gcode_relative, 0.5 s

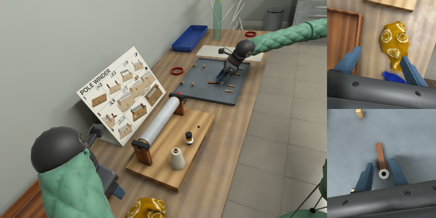R 759 -211 36, 49 31 -82, 53 -85 0, 34. L 546 622 258, 18 -22 -96, -96 -26 -12, 82. Base. Camera 182 702 732, 59 -50 -63, -72 -68 -13

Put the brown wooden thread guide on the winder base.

T1 G91 G1 X2.7 Y1.9 Z-10.0
T2 G91 G1 X-0.4 Y-0.1 Z0.3
